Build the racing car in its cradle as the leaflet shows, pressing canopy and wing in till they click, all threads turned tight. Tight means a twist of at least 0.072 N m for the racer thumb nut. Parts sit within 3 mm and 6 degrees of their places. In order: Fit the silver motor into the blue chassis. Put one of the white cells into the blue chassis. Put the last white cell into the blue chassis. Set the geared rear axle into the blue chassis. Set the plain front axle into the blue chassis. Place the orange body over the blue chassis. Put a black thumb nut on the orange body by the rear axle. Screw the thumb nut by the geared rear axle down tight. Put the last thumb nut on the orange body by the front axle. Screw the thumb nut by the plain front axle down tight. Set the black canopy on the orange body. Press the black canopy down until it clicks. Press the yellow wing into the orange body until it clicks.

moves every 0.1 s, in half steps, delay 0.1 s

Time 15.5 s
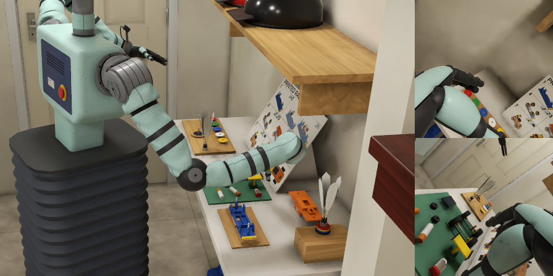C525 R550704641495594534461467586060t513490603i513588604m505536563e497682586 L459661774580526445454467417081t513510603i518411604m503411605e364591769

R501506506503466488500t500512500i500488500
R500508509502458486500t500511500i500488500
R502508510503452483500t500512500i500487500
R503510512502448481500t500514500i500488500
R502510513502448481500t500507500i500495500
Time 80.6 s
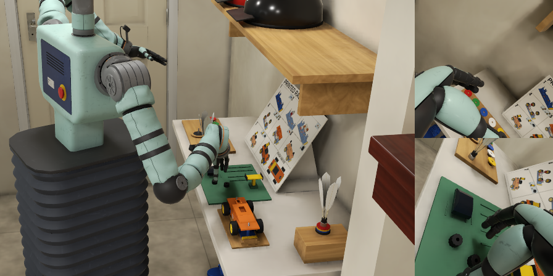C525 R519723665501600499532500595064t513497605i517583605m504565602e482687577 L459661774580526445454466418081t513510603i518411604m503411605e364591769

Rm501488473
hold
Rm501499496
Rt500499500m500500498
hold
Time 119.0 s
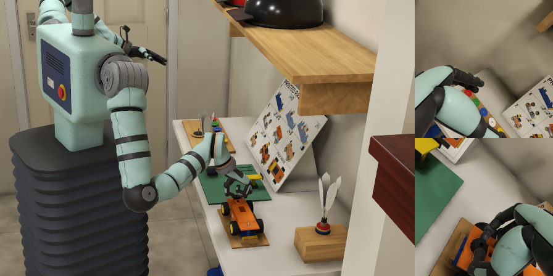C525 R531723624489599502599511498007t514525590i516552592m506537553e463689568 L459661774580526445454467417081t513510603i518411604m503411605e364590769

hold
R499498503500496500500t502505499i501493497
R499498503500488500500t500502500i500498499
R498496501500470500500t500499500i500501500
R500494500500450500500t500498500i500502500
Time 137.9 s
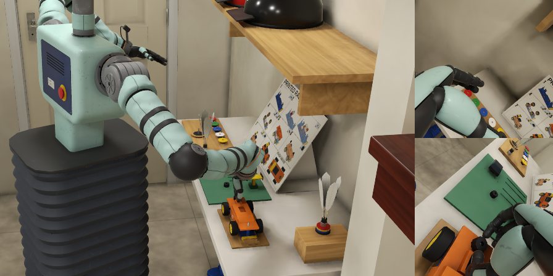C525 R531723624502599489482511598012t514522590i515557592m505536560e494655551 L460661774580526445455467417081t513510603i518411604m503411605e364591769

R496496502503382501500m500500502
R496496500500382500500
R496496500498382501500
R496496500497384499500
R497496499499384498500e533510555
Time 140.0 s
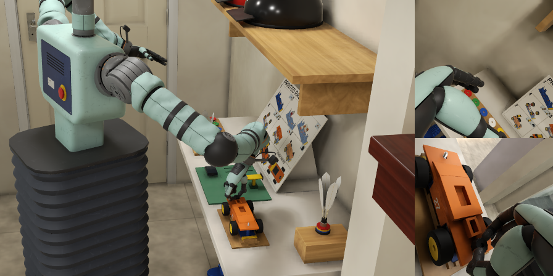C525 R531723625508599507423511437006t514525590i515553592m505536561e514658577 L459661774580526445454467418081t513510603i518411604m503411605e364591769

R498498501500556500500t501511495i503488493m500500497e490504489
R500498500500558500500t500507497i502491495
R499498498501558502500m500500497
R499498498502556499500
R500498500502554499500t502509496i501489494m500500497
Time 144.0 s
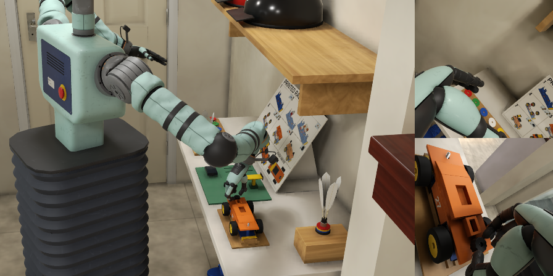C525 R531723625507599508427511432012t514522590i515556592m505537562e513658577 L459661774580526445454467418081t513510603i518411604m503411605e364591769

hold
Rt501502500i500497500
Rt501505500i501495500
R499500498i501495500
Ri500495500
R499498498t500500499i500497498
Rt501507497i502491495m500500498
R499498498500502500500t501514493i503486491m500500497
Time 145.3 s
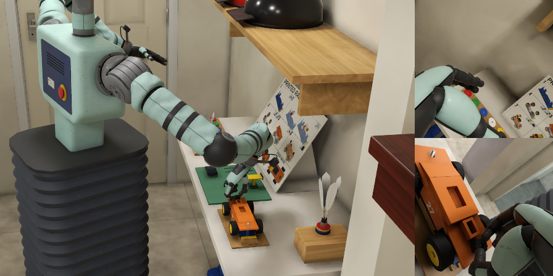C525 R531723625509599506413511452006t512526590i515552592m506537558e513658576 L460661774580526445454467418081t513510603i518411604m503411605e364591769

R498500501500560500500e487506482
R500500500500554500500m500500498
R501500502501544502500
R499500503503526501500
Rt507518490m500501498
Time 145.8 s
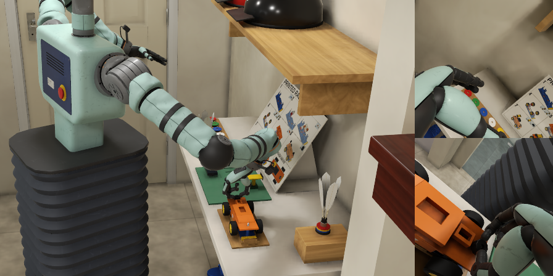C525 R531723625510599500401510500006t510526590i515551592m506537555e511658571 L459661774580526445454467417081t513510603i518411604m503411605e364591769

R499500503500502500500
hold
R499500503500504500500
R499500503500516500500t508518490i503483489
R501500502500530500500
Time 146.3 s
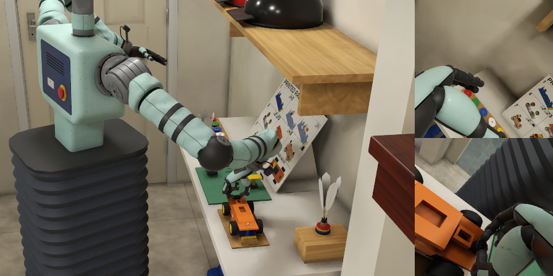C525 R531723625510599500401510504006t510526590i515551592m506538553e510658571 L459661774580526445454467417081t513510603i518411604m503411605e364591769

R501500502500544500500
R501500502500552500500
R500500500502548499500
R500500500502538499500t509518490
R501500502500524500500
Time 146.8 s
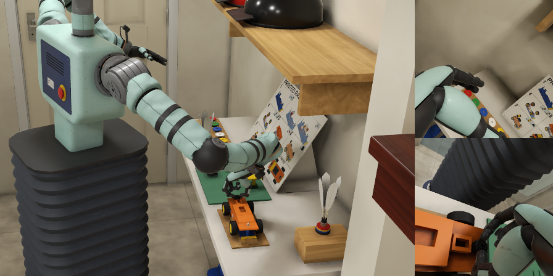C525 R531723625510599496409510541006t509526590i516551592m506538553e507657566 L459661774580526445454467417081t513510603i518411604m503411605e364591769

hold
Rt511518489
hold
Rt508514493i501486492
Rt503505498i500495498
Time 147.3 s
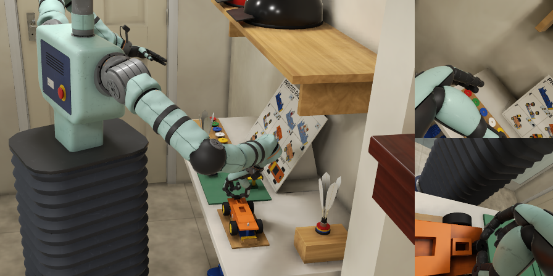C525 R531723625509599495414510549006t509526590i516551592m506538553e506657564 L459661774580526445454467417081t513510603i518411604m503411605e364591769

R500502500t499499500i499500500
Rt499498500i499502500
Rt499497500i499502500
R500498500t499497500i499503500
R498492501500502500500t500496500i499506500m500500501
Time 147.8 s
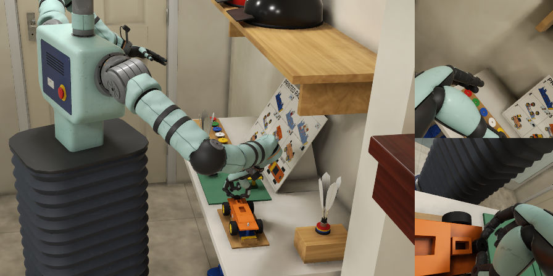C525 R531724625509599495414510550009t509524590i517553592m506538553e506658564 L459661774580526445454467417081t513510603i518411604m503411605e364591769

R496484506502508499500t503498500i499504499m500499505
R495478513503518501500t505499500m500498506
R497482526504532500500i499501500m500499506
R496488539507544501500t503500500m500500505
R495494546507552501500i499500500
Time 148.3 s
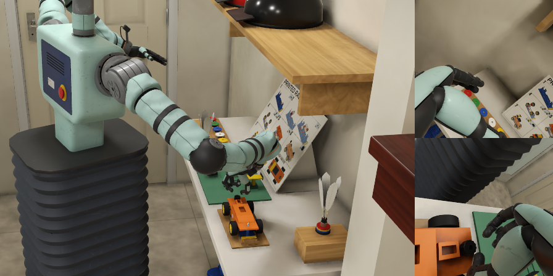C525 R531720629508600496422509562013t512521590i515558591m506536559e505657563 L459661774580526445454467417081t513510603i518411604m503411605e364591769

R496496548505556502500e481522498
R496496548505556502500
R494498549507556501500
R494498549507556501500
R494498549505556502500
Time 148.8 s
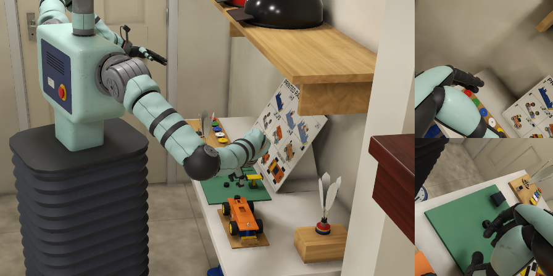C525 R530720642504600497463504593014t514521590i514558591m506537562e501661563 L460661774580526445454467418081t513510603i518411604m503411605e364590769

R494498549505558502500
R494498549505556502500e483536515
R495500545504552503500e480544523
R496502539503546501500
R498508528502534499500
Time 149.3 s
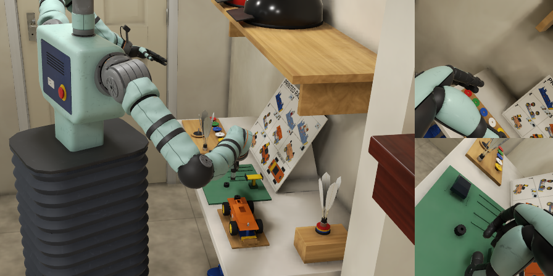C525 R529720656500600499514500599014t514521590i514558591m506537562e498670566 L459661774580526445454466417081t513510603i518411604m503411605e364591769

R497516517502522499500
R497510508
R498502501500502500500
hold
hold
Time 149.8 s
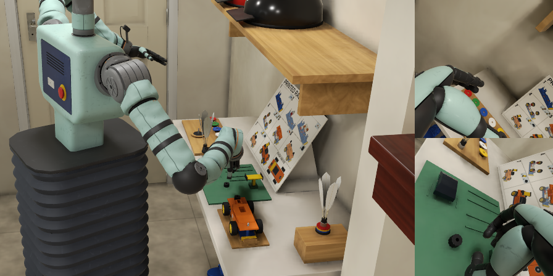C525 R529723660500600500532500595014t514521590i514558591m506537562e495675570 L459661774580526445454467418081t513510603i518411604m503411605e364591769

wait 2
R490512507t500498500i500502500
R484528514500502500500
R483540515
R484544514
R491534509499500498500
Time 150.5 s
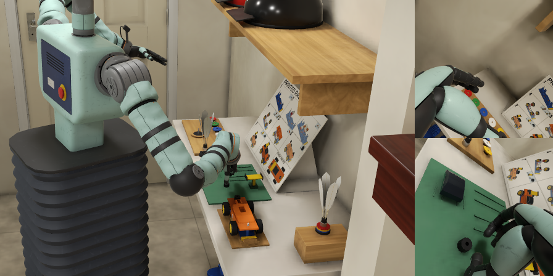C525 R526729663500600500533500594016t514519590i514560591m506537562e492679573 L459661774580526445454466417081t513510603i518411604m503411605e364591769

R496520502
R499510498
R499506498
hold
hold
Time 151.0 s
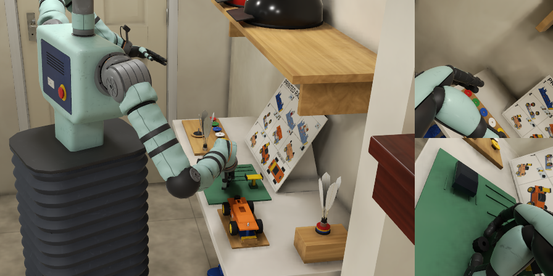C525 R525735664500600500533500594017t514519590i514560591m506537562e490682575 L459661774580526445454467418081t513510603i518411604m503411605e364591769

hold
Rt501505500i501495500
R499498498500502500500
Ri500495500
Ri500495500
Rt500501500i500495500
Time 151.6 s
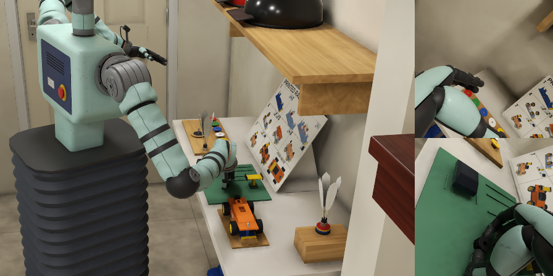C525 R525736664500600500534500594009t515523590i515554592m506537562e490682575 L459661774580526445454466418081t513510603i518411604m503411605e364591769

Rt500502500i501495500
Rt500499500i500499500
R499494498t500501499i500498499
R499476498t500504498i500496497m500500497
R498452496t500506498i501495497
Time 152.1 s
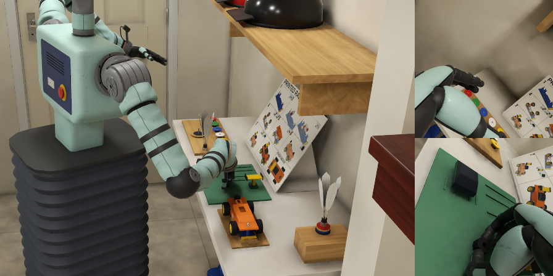C525 R525735664500600500534500594008t514524590i515551592m506537562e490682575 L459661774580526445454466418081t513510603i518411604m503411605e364591769

R499430489
R504420476500504500500t501506498i501494497m500500497
R510438442500514500500
R513464410501520502500m500500497e472464427
R516482393501524502500
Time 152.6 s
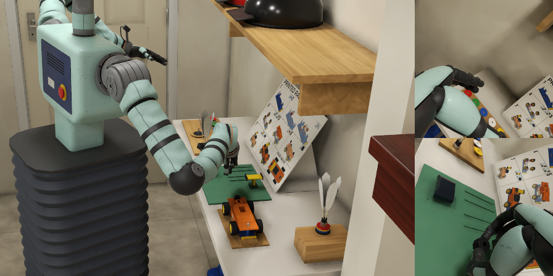C525 R527718655501600500540500592006t515525590i515551591m506537557e493675567 L460661774580526445454466418081t513510603i518411604m503411605e364591769

R516494389500526500500m500500498
R517500390500526500500
R517500390500526500500m500500498
R517500390498526501500e448456445
R518500392498526501500e449460453
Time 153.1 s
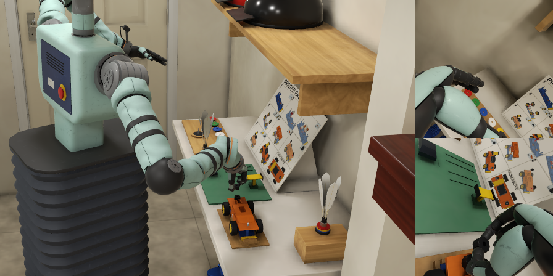C525 R532717625500600501561499579006t515525590i515551591m506537554e480662547 L459661774580526445454467418081t513510603i518411604m503411605e364590769

R517498390499526498500m500501499e450458459
R516498393499526498500e452460465
R515500400497524499500e461466474
R514502412498520501500e469474481
R510504433500516500500e477484489
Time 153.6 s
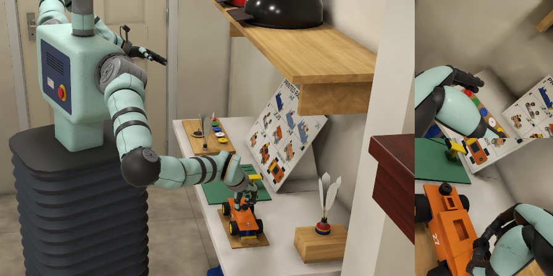C525 R536717597500600500578500563007t515525590i515551591m506538553e467651537 L459661774580526445454467417081t513510603i518411604m503411605e364591769

R508504456499512498500
R504504476
R500502491
hold
hold
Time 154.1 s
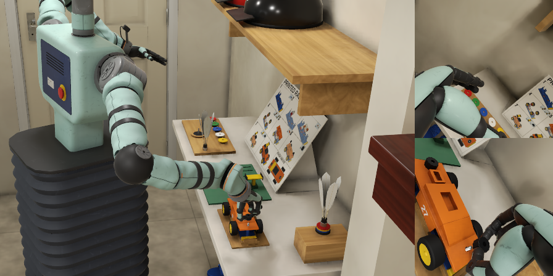C525 R538719588500600500582500558007t515525590i515551591m506538553e464648535 L459661774580526445454467417081t513510603i518411604m503411605e364591769

R499506503
R501512506498500501500
R502510504
R501504502
R500502500
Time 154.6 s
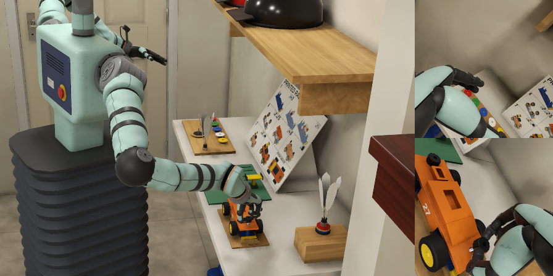C525 R538721589500600499582500558007t515525590i515551591m506538553e464651536 L459661774580526445454467417081t513510603i518411604m503411605e364591769

hold
hold
hold
R497498499502500499500
hold
R497500499503504501500
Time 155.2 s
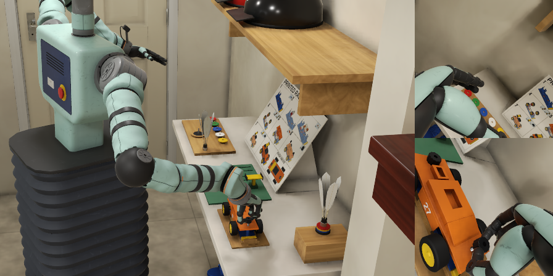C525 R538722589500600500582500558007t515525590i515551591m506538553e464651536 L459661774580526445454467417081t513510603i518411604m503411605e364591769

R499502498501508502500
R500502500500514500500
R500502500500520500500
R498500501500522500500
R497500499499522498500
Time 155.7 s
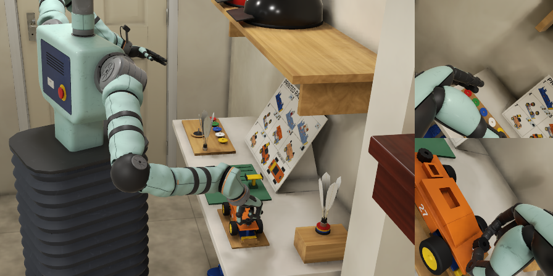C525 R538723589499600501588500547007t515525590i515551591m506538553e461655537 L459661774580526445454467417081t513510603i518411604m503411605e364591769

R499500498499514498500
hold
hold
R498500501500502500500
R498502501500504500500
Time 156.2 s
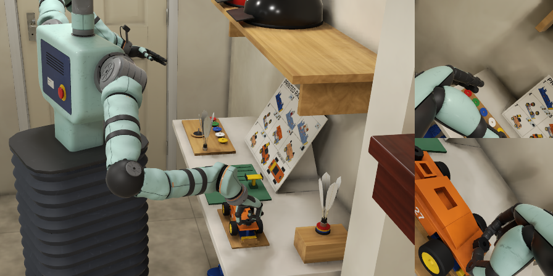C525 R538723589500600500592500539007t515525590i515551591m506538553e458660539 L459661774580526445454467417081t513510603i518411604m503411605e364590769

R498502501500506500500
R497500499500510500500
R497498499500524500500
R497498499500542500500
R497498499500564500500
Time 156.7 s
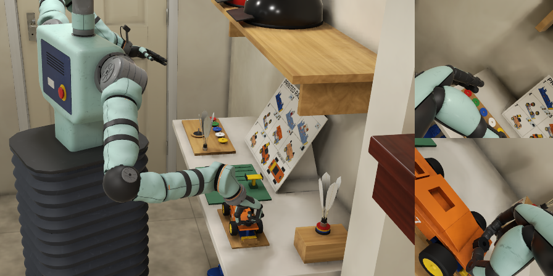C525 R538724589500600500597500525007t515525590i515551591m506538553e455665542 L460661774580526445454467417081t513510603i518411604m503411605e364590769

R497498499500580500500
R496498500500572500500
R496498502498552501500
R498498501498528501500
R498498501500510500500
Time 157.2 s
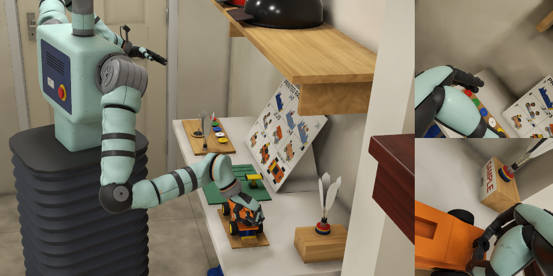C525 R537724589500600501595500468007t515525590i515551591m506538553e449684559 L459661774580526445454467417081t513510603i518411604m503411605e364590769

hold
hold
R497496499500494500500t499504498i501495498
R498494501500488500500t500501499i501498499
R498492501500474500500t500499500i500501500
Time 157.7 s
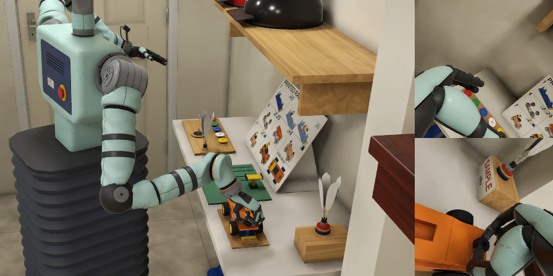C525 R537724589500600501595500469007t515525590i515552592m506538553e449685561 L459661774580526445454467417081t513510603i518411604m503411605e364591769

R498490501500456500500t500498500i500501500
R500492500500432500500t500497500i500502499
R500496500500410500500t500497500i500502499
R500498500503396501500t500499500
R498498501503394501500
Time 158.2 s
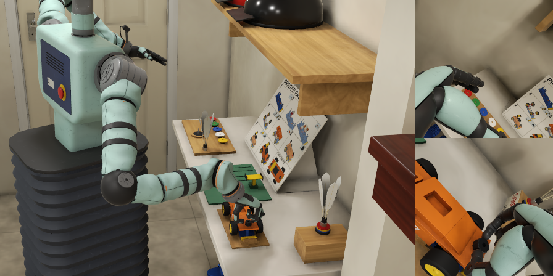C525 R537723589499600499596501529012t515522590i515555591m506538553e454669544 L459661774580526445454467418081t513510603i518411604m503411605e364591769

R500496500504406500500i499502500m500499502
R505496496502420499500m500499504e581416493
R506496495499422498500t499500500m500500505
R501494502502408499500m500500505
R500494504503396501500m500500505
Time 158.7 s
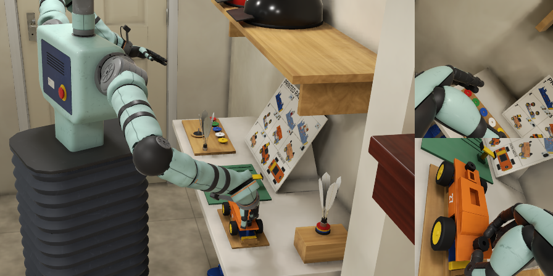C525 R538723589500600499541501591012t515522590i514557591m506537557e474643536 L460661774580526445454467417081t513510603i518411604m503411605e364591769

R499494503503392501500
R499496503501390502500
R499496503500392500500m500500501
R498496501498392501500
R497496499498392501500
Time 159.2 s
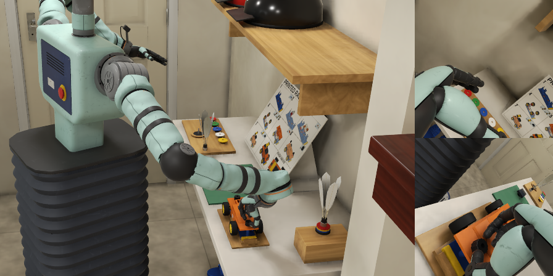C525 R537723590501600502444499583012t514522590i514557591m506537562e489652546 L460661774580526446455467417081t513510603i518411604m503411605e364591769

R497496499497392499500
R497496499497392499500
R497496499497392499500
R497496499496392497500
R496498497496392497500
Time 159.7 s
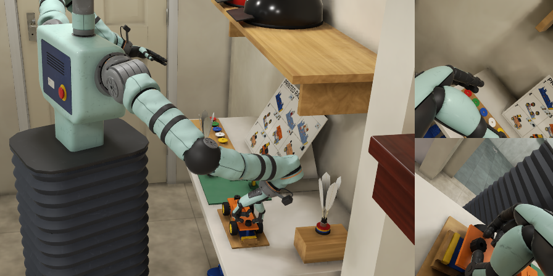C525 R537723590500600502400500496012t514522590i514557591m506537562e502654558 L460661774580526446455467417081t513510603i518411604m503411605e364591769

R498500496497394499500
R499500498497404499500
R499500498497428499500e497502499
R497500499499452498500
R499498498499478498500
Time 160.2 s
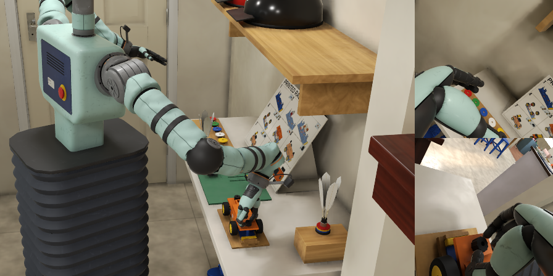C525 R537723590499600501437500422012t514522590i514557591m506537562e504655560 L459661774580526445454467417081t513510603i518411604m503411605e364591769

hold
R500498500500500500500
hold
hold
Rt500504500i500497500
Ri500496500
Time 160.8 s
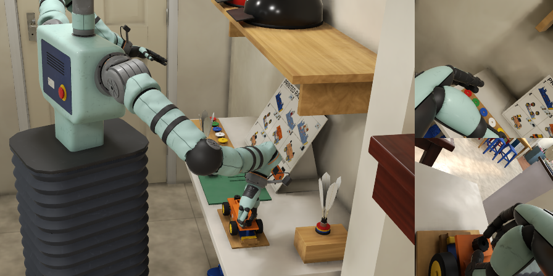C525 R537724590500600501442500419012t514522590i514557591m506537562e503656560 L460661774580526445454467417081t513510603i518411604m503411605e364591769

R499498498t500504500i500496500
Rt500498500i500496500
Rt500499500i500499500
R499498498500504500500t501502499i501497499m500500499
R499498498500522500500t501506498i501495498m500500497
R498498501500544500500t501506497i501495497
